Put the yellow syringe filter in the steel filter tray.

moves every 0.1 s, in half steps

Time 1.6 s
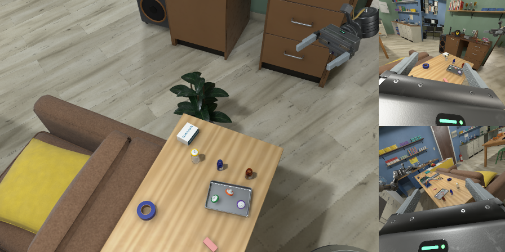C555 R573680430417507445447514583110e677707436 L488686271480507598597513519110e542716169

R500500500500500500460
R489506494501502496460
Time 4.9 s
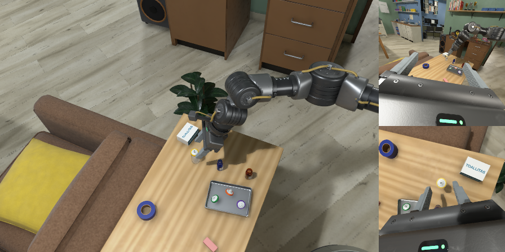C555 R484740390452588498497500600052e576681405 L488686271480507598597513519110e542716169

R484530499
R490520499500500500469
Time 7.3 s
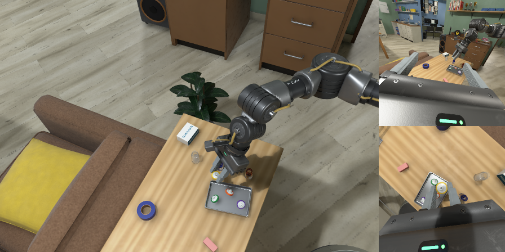C555 R500734361460589479451499587027e578676408 L488686271480507598597513519110e542715169

R548538424500466497500
R538550442500470497500
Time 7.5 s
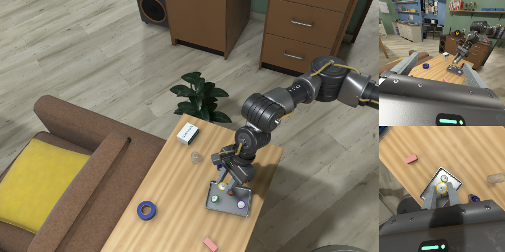C555 R503737355463589476444499583027e578678407 L488686271480507598597513519110e542716169

R526552461500474497500
R514546480499480499500
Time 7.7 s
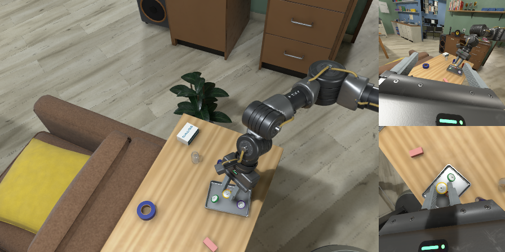C555 R506743350467590472435500576027e577682407 L488686271480507598597513519110e542716169

R507534490499486499500
R503520497
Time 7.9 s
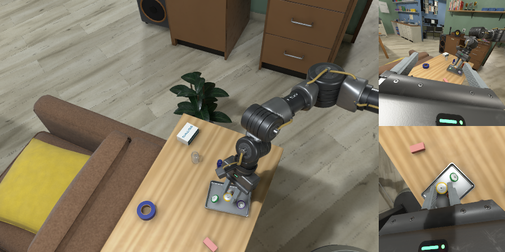C555 R507746350468590470432500573027e578684407 L488686271480507598597513519110e542715169

R501508499500498500500
R500502500
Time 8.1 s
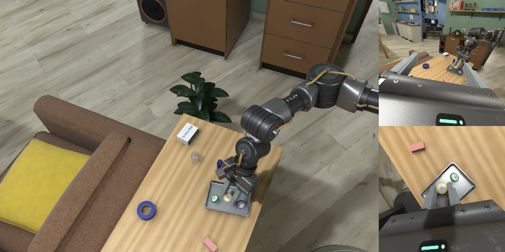C555 R507747349468590470432500573027e577685406 L488686271480507598597513519110e542715169

hold
hold
R500510497
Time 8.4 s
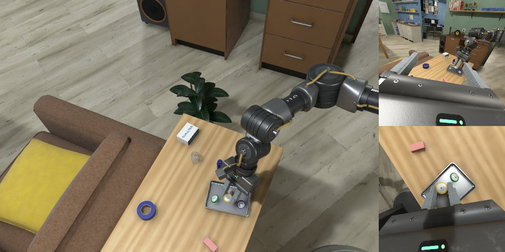C555 R507747349468590470432500573027e578685406 L488686271480507598597513519110e542715169

R500522494
R500534494
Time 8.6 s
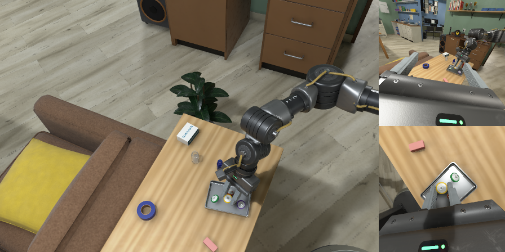C555 R507748349468590470432500573027e577686406 L488686271480507598597513519110e542715169

R499534496
R499530499
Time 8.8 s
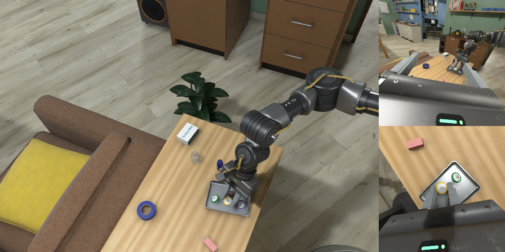C555 R507752349468590470432500573027e577688405 L488686271480507598597513519110e542715169

R500522500
R501516501
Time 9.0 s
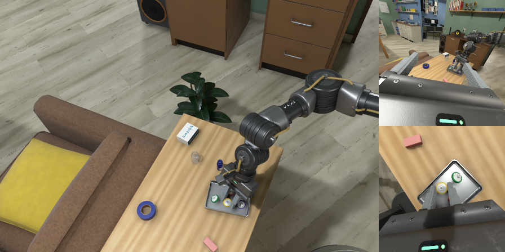C555 R507755348468590470432500573027e578689405 L488686271480507598597513519110e542715169

hold
R500504500
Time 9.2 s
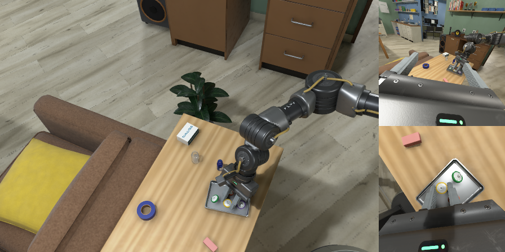C555 R507756349468590470432500573027e578690405 L488686271480507598597513519110e542715169

hold
hold
R500502500501500499515
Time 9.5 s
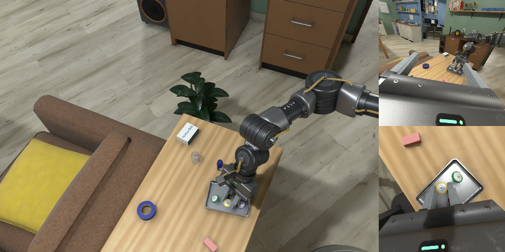C555 R507756348468590470432500573027e578690405 L488686271480507598597513519110e542715169

R500502500501500499507
hold
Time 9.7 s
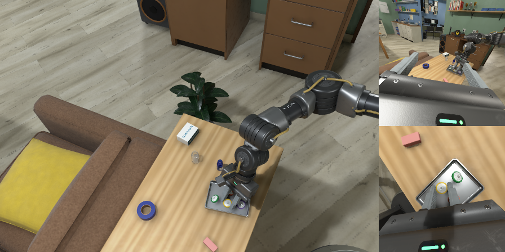C555 R507756348468590471432500573027e577690405 L488686271480507598597513519110e542715169

hold
hold
hold
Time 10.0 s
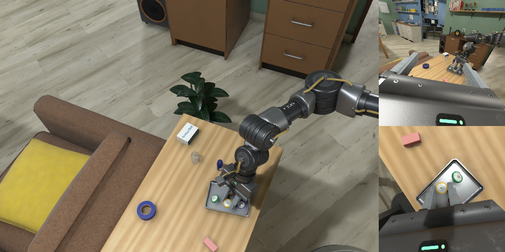C555 R507756348468590470432500573030e577690405 L488686271480507598597513519110e542716169

hold
hold
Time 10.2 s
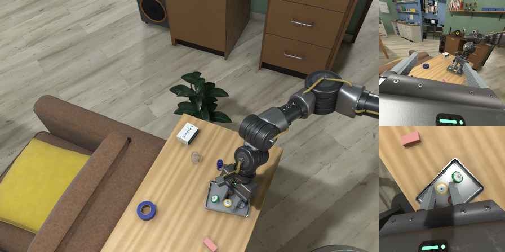C555 R507756348469590470432500573034e577690405 L488686271480507598597513519110e542716169

R500492500
R503482500
